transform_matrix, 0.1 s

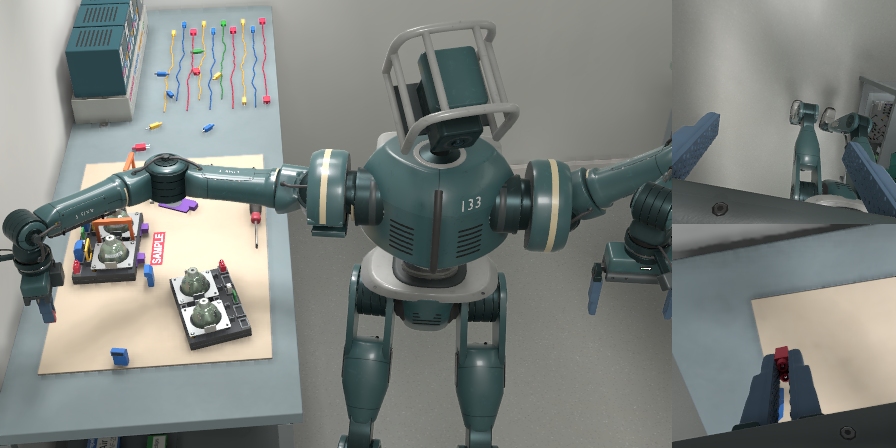R 267 -742 130, 0 0 -100, -97 -25 0, 10. L 365 316 323, 0 0 -100, 0 -100 0, 110. Base. Camera 1482 -54 1339, -79 -8 -61, -10 100 -1
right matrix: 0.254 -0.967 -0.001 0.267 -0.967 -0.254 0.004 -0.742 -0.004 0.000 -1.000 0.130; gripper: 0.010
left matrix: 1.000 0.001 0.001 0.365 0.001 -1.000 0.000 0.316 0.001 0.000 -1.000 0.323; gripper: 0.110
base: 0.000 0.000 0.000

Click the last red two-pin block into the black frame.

right matrix: 0.255 -0.967 -0.003 0.266 -0.967 -0.255 0.004 -0.742 -0.005 0.002 -1.000 0.133; gripper: 0.000
left matrix: 1.000 0.001 0.001 0.365 0.001 -1.000 0.000 0.316 0.001 0.000 -1.000 0.324
